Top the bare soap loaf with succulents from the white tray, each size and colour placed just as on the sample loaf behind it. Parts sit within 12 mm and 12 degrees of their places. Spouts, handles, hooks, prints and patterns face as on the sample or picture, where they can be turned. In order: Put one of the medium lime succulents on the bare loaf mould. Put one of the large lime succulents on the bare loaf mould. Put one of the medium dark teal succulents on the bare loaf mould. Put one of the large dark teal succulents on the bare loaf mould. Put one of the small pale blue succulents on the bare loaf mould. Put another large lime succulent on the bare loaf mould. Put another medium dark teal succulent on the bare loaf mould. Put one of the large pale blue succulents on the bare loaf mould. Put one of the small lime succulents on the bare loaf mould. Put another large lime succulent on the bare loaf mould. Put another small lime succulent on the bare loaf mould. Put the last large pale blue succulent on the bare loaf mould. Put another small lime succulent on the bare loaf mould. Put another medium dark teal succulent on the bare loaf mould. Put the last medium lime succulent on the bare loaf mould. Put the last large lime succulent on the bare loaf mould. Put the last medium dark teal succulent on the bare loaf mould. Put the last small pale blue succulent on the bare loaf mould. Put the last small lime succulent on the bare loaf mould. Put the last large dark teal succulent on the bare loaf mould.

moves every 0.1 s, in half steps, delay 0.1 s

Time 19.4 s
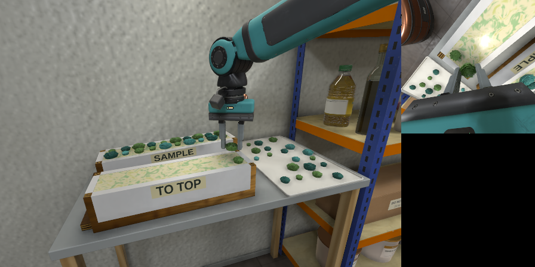C519 R519555376500600500404500529034

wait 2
R502506499
R502516499
R502524499
R503522497
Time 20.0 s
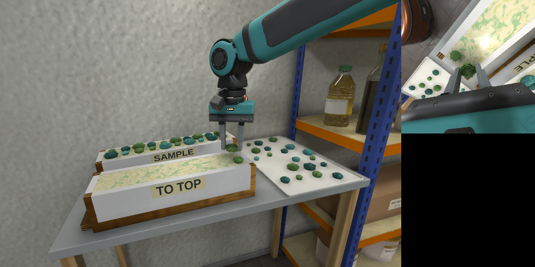C519 R519556376500600500404500529034

R503516497
R501510498500500500507
R502504499
hold
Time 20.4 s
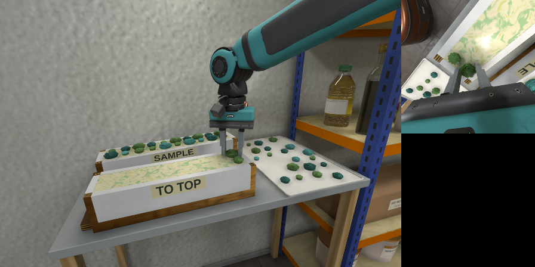C519 R519560376500600500404500529034

R502500499
hold
hold
hold
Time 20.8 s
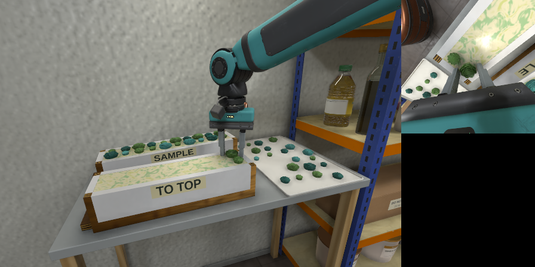C519 R519560376500600500404500529041

hold
R502486499
R504474499
R508456498
R514446498500504500500
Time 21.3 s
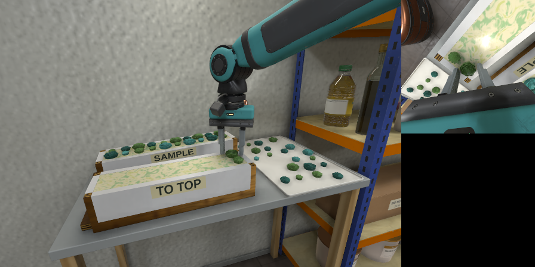C519 R519558376500600500404500529041

R529454498500508500500
R544470499500514500500
R568494496500522500500
R588512496500528500500
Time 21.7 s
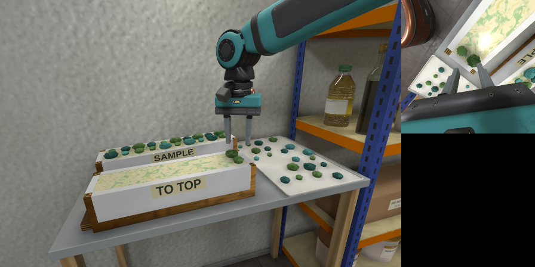C519 R524551376500600500406500535041

R597538496500530500500
R595560496500530500500
R590578496500530500500
R586584497500528500500
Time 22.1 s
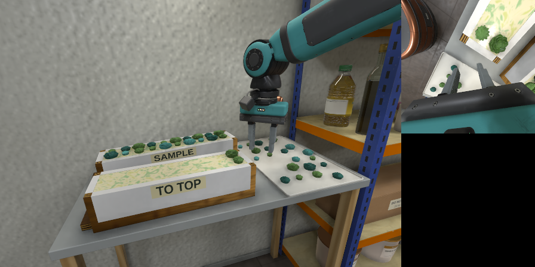C519 R541559375500600500415500552041

R579580497500524500500
R567570497502520499500
R549550498502516499500
R534532498502510499500
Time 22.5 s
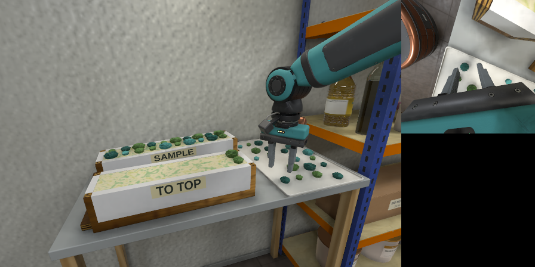C519 R554574375500600500423500564041

R517514498
R507504499500502500500
hold
hold
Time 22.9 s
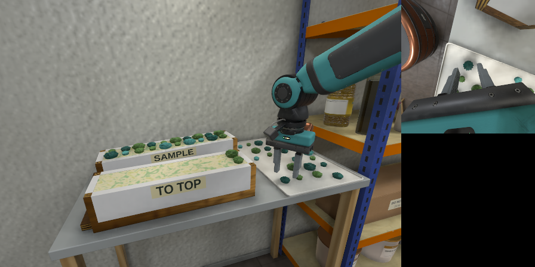C519 R557577375500600500426500567041

R501508499
R501518499
R501524499
R501522499500500500497
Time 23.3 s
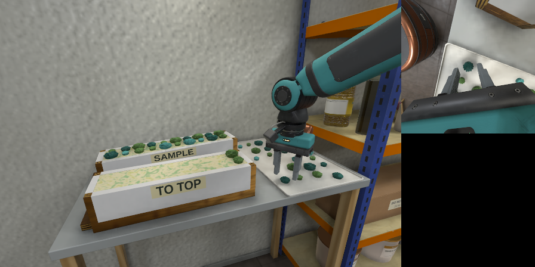C519 R557579375500600500426500567041

R501516499
R501510499500500500497
hold
R501500499500500500497
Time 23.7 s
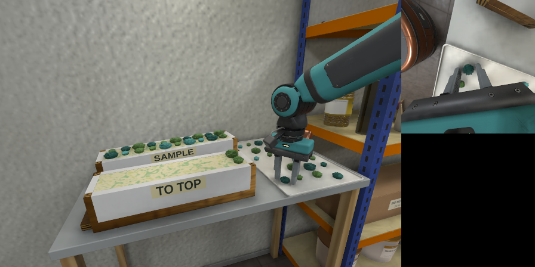C519 R557582375500600500426500567035

hold
R501498499500500500497
hold
R501496499500500500497
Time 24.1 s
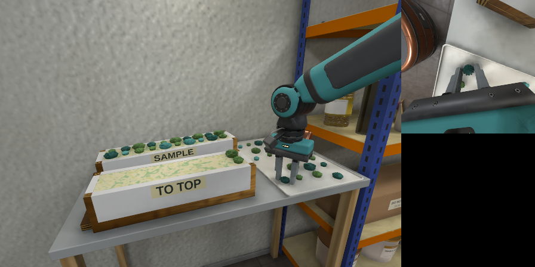C519 R557582375500600500426500567029

hold
R501498499500500500497
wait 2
R500492500
R500482500
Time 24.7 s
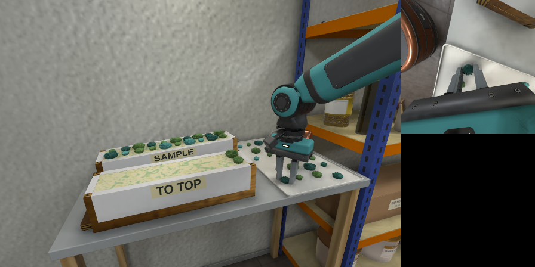C519 R557582375500600500426500567025

R499462499
R494440497
R479424498500504500500
R458420498500510500500
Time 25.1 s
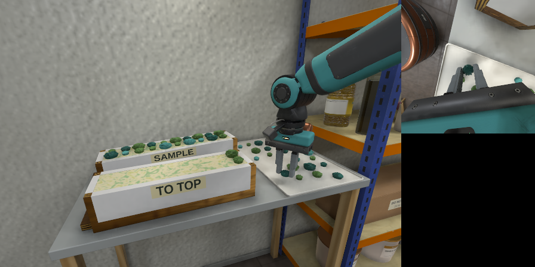C519 R557575375500600500426500567025

R432420497500516500500
R417420496500518500500
R405422496500520500500
R405428496500520500500
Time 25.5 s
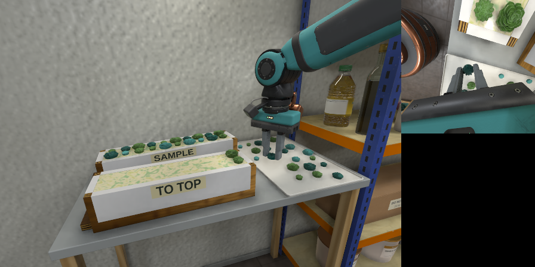C519 R544561375501600500433500574025

R400444495500522500500
R396464494500522503500
R392490495500522503500
R400508495499522502500
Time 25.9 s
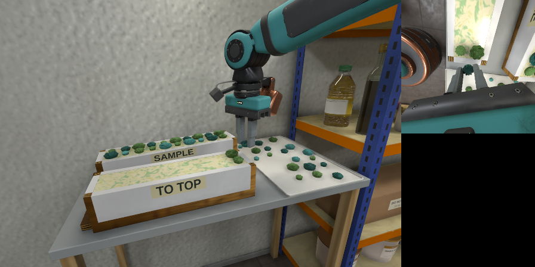C519 R525552374501600500443500582025

R418514496499518502500
R444512496499512502500
R468506496
R488500498500504500500
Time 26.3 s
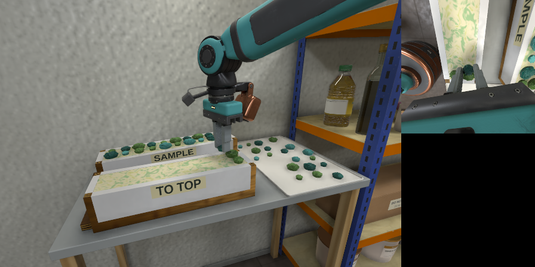C519 R511554374500600500452500588025

hold
hold
R501498498
hold
R503504499
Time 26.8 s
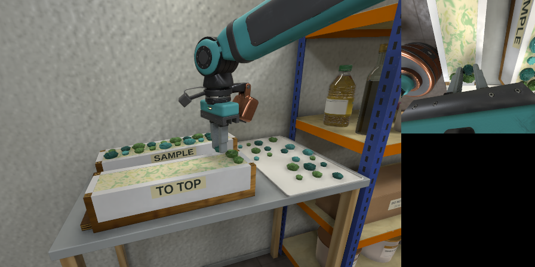C519 R510554374501600500453501588025

R504512500
R504520500
R503522499
R503520499
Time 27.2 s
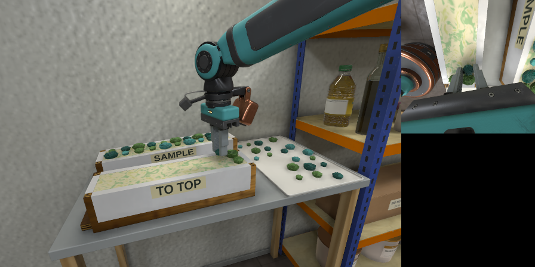C519 R510557374501600500453501588025

R503514499
R503508499502500501508
hold
hold
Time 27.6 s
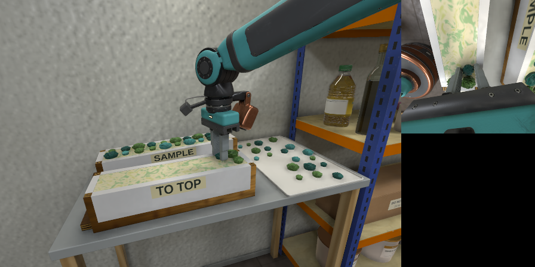C519 R510560374500600500453500588029

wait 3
R501484498
R503470499
R507452499500498500500
R517446502500498500515
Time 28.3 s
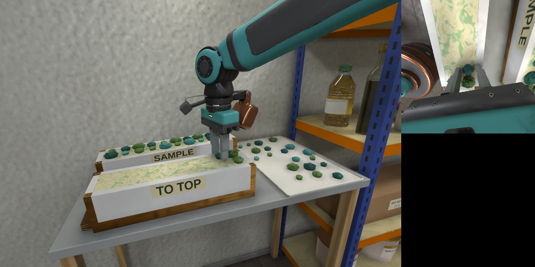C519 R510558374500600500453500588033

R535456507500496500500
R557474512500494500500
R585496519500492500500
R608510524500490500500
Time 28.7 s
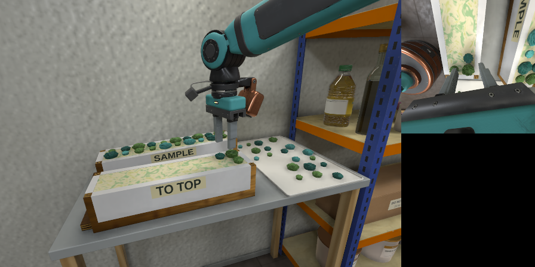C519 R515551375500600500451500587048

R621524526500488500500
R625534528500488500500
R624544528500488500500
R622550530500488500500
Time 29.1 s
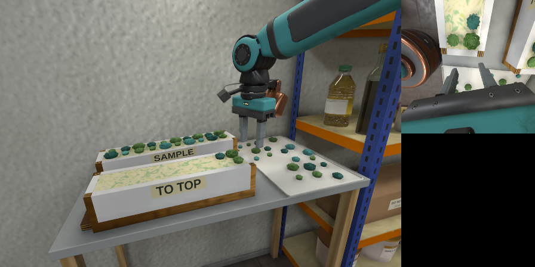C519 R536555380500600500445500584048

R622552527501488498500
R622552528501488498500
R621552528501488498500
R619552529501488498500
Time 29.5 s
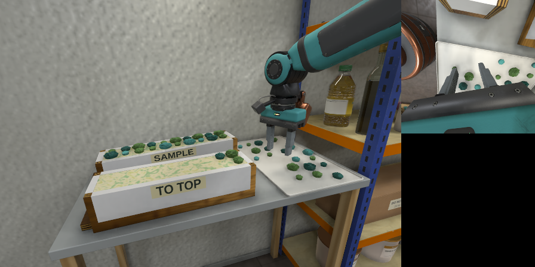C519 R555563385500600500440500580048

R611548525501488498500
R599542522501490498500
R573530516
R549520511501496499500
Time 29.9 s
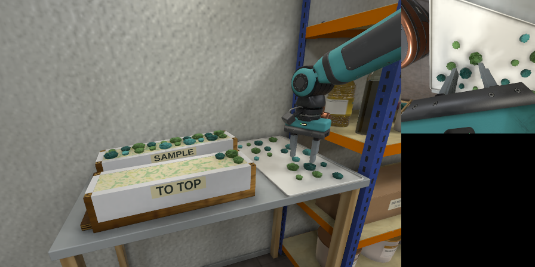C519 R578574390500600500433500575048

R524508506
R510502501500498500500
hold
hold
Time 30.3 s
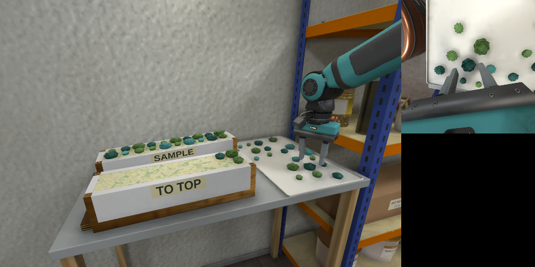C519 R584577392500600500432500573048

hold
hold
hold
R499498499
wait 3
R501508499
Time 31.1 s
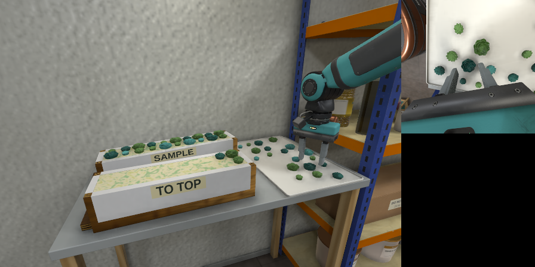C519 R584577392500600500432500573048

R501518499
R500524500
R499522499500500500497
R500516497
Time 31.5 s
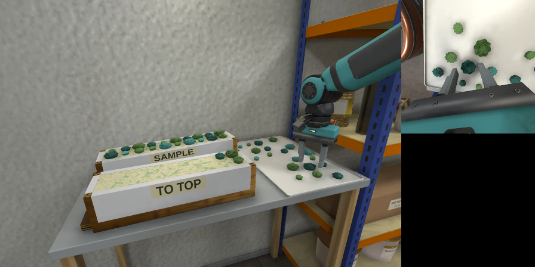C519 R584580392500600500432500573048

R500510497500500500497
hold
R500500500500500500497
hold
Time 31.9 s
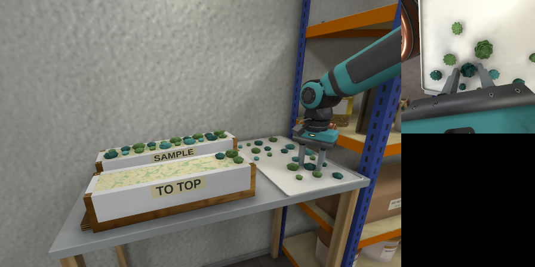C519 R584582392500600500432500573042

R501498499500500500497
hold
R501498499500500500497
hold
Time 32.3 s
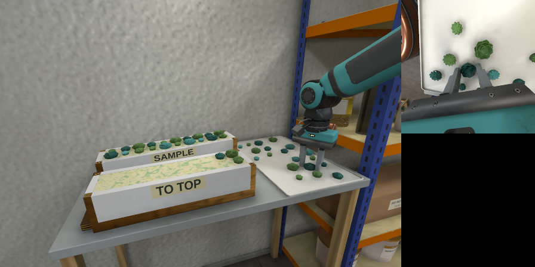C519 R584582392500600499432500573036

hold
R500486500
R499472499
R496450496
